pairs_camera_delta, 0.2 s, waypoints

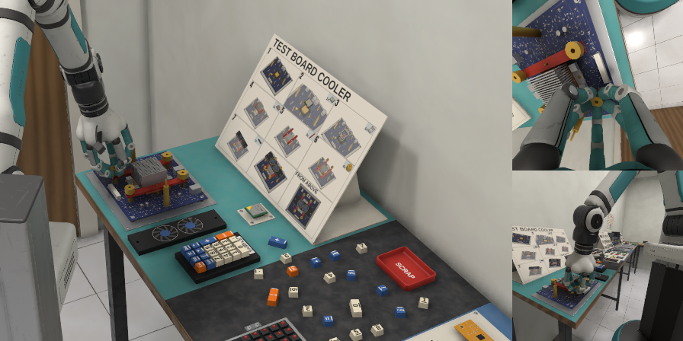R -308 -6 1848, 16 80 58, -69 -33 64, 14, tips 0 -17 146, 15 -5 146, 7 12 144, -9 11 146, -16 -5 147. Base. Camera 1085, 4 -83 -56

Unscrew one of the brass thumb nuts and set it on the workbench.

position x=+1 y=-1 z=-1 rotation rx=-4.5 ry=-20.7 rz=-15.6 grip=-14 thumb thumb_x=+0 thumb_y=+13 thumb_z=-8 index index_x=-16 index_y=+5 index_z=-9 middle middle_x=-5 middle_y=-13 middle_z=-8 ring ring_x=+12 ring_y=-12 ring_z=-10 little little_x=+18 little_y=+6 little_z=-12 | base forward=+0 left=+0 turn_left=+0.0
